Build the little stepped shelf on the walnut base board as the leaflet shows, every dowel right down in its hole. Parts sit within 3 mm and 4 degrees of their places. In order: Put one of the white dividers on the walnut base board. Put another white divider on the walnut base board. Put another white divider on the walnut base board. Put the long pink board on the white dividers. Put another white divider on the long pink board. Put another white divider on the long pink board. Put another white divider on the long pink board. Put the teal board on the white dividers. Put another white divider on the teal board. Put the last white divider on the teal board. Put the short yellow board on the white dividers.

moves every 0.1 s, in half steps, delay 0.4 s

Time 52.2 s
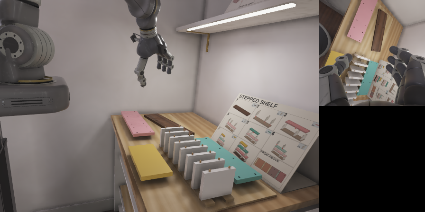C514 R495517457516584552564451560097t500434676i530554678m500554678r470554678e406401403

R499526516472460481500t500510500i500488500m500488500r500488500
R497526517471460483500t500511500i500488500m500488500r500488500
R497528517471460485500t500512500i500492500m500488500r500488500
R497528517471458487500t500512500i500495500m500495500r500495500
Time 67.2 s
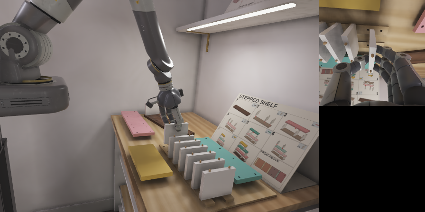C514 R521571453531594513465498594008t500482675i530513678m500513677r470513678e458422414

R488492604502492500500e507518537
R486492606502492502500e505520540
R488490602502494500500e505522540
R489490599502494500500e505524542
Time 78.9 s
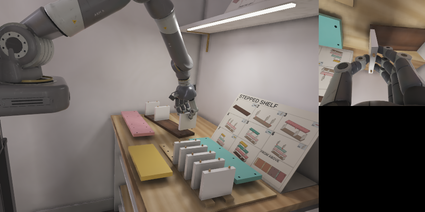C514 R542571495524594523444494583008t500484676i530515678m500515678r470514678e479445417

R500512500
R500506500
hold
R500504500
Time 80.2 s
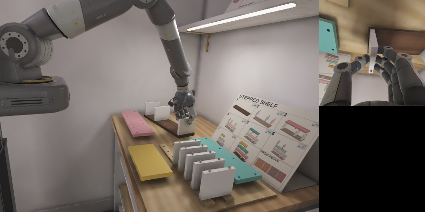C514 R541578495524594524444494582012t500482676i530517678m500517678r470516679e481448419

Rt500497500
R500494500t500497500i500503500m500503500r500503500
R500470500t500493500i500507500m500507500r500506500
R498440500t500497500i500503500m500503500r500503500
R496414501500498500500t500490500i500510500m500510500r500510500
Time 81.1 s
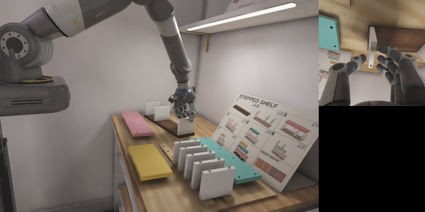C514 R541571496524594524444494582032t500472676i530526678m500526678r470526679e479444417

R409528534484454493500t500497499i500502499m500502499r500502499
R407534535485454495500t500490500i500510500m500510500r500510500
R407534535485454497500t500496500i500503500m500503500r500503500
R407534535486452499500t500489500i500511500m500511500r500511500
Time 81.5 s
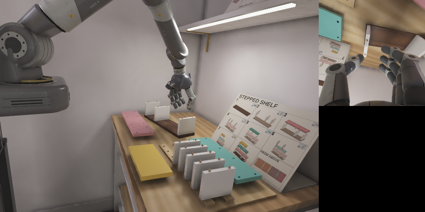C514 R533557498523595523433498574047t500464676i530534678m500534679r470534679e473435414

R407534535486452502500t500496500i500503500m500503500r500503500
R407534537485452505500t500489500i500510500m500510500r500510500
R409534536483452507500t500496500i500503500m500503500r500503500
R409534536481452509500t500489500i500511500m500511500r500511500
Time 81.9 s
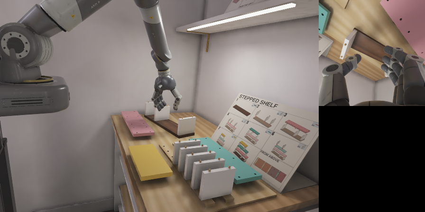C514 R513564506520596520412509546062t500457676i530541678m500541678r470541679e470434422

R411534536481452509500t500483500i500516500m500516500r500516500
R416532533483454509500t500479500i500522500m500522500r500522500
R426526529485460509500t500483500
R447520522489472508500
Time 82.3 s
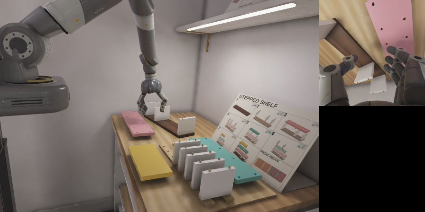C514 R492571514511598514401509509078t500449676i530549678m500549678r470549679e471439431

R466512512493482505500
R485506505
hold
R500500500
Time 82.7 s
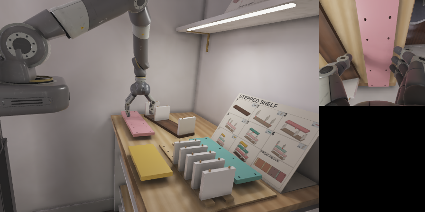C514 R474578521501600503403502474117t500430676i530570678m500570679r470570679e471447442

hold
R500504500
R502524498e513520502
R502548498500500502500t500506500i500496500m500496500r500497500e517534507
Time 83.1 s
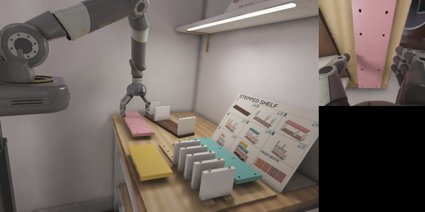C514 R469580522499600499406498466123t500426676i530572678m500572678r470572679e471450446

R502552498t500507500i500495500
R500542500i500495500m500496500r500497500
R500524500t500502500i500495500m500495500r500496500
R500510498i500495500
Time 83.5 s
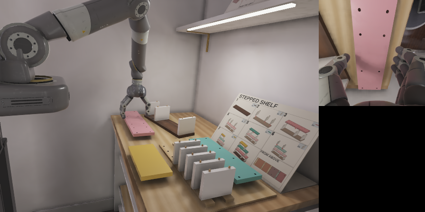C514 R469584522498600499406498467124t500426676i530572678m500572678r470572679e472451446

Rt500501500i500495500m500495500r500496500
R500500500t500502500i500495500m500495500r500496500
R500502500t500503500i500495500m500495500r500496500
Rt500501500i500500501m500499500r500496500
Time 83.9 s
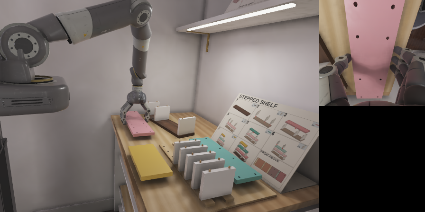C514 R469592522498600499406498467112t500431676i530566678m500567678r470568679e474457448

R500502500t500498499m500501500r500496499
R500504500t500501500i500498500m500499500r500501500
Rt500514501i500492500m500492501r500496501
Rt500527500i500485500m500486501r500488501
Rt500535498i500481500m500481500r500482500
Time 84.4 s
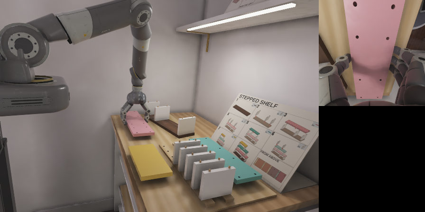C514 R469592522498600499406498467108t500432676i530563678m500563678r470564678e474457448

Ri500481500
R500496500t500534497i500479499m500480499r500482499
R500470500
R500438500r500483500
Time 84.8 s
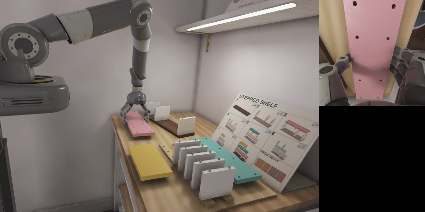C514 R469592522498600499406498467106t500434676i530562678m500562678r470563678e474458449

R502410500
R502398500500504500500
R504408499500518500500
R506426501498534500500
R510454500498546502500e490480488
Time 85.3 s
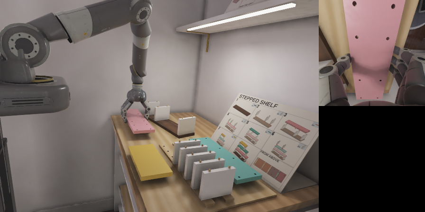C514 R469586522498600500406498467104t500434676i530561678m500561678r470561678e473454447

R513476502500552502500e495490493
R514490500500554500500e494492499
R513492502500554500500
R510494500500554500500
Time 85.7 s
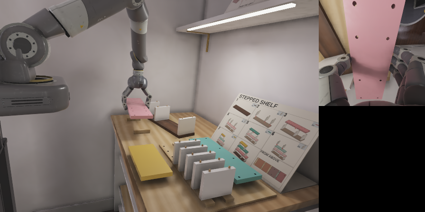C514 R470568522498600500402498480104t500434676i530561678m500561678r470561678e468442441

R512494500500554500500
R512494500500552500500
R514494500500552500500
R512494500500554500500
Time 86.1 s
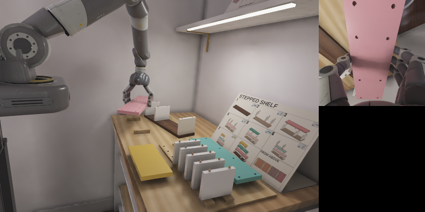C514 R473565522498600501402497521104t500434676i530561678m500561678r470561678e467440440

R512494500500554500500
R512494500500554500500
R512494500500554500500
R512494500500554500500
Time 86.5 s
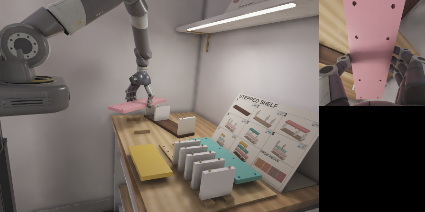C514 R476564523498600502419497559104t500434676i530561678m500561678r470561678e465438441

R513494502500554500500
R513494502500554500500
R510494500500554500500e493498505
R510492500500554500500
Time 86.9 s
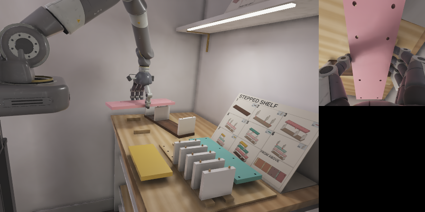C514 R478564523499600502451497587104t500434676i530561678m500561678r470561678e462437443

R512492498500554500500
R512492500500552500500
R512494500498552500500
R513494502498554500500
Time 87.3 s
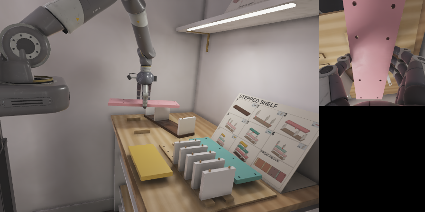C514 R481563523500600503491497600104t500434676i530561678m500561678r470561678e460436444

R513496502500554500500
R512494500500554498500
R512494500500554500500
R510494500500548500500
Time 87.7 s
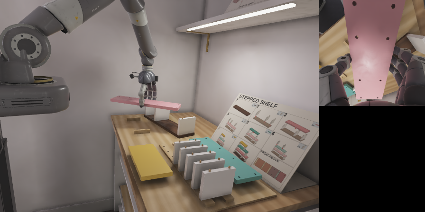C514 R484562523501600502533498594104t500434676i530561678m500561678r470561678e458435446

R508494501500540500500
R506494499500530500500
R504494499500518498500
R502496500500508498500
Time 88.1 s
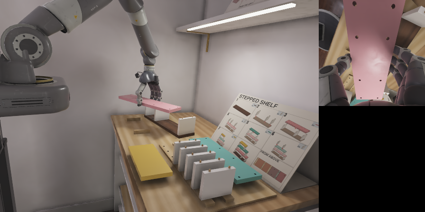C514 R487562524501600501569498572104t500434676i530561678m500561678r470561678e455435449

hold
hold
R526498510
R552498521
